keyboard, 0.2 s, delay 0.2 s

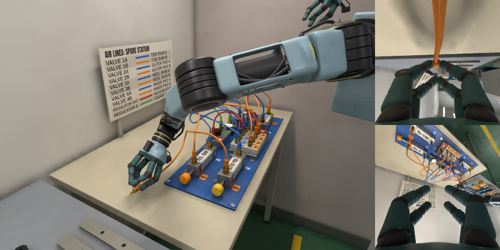R 489 -5 996, -64 77 -6, 9 0 -100, 26, tips 19 -21 131, 19 21 131, -19 21 131, -19 -21 131. L -155 429 553, -46 64 -61, 80 0 -60, 8, tips 18 10 130, 19 -15 131, -19 -5 130, -19 5 130. Base. Camera 495, -1 40 92, 100 2 0

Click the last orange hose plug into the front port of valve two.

L> d8 r44 w7 i9 q10 l4 x8 thumb 0 -6 -5 index 0 8 -9 middle 0 8 -8 ring 0 -8 -9
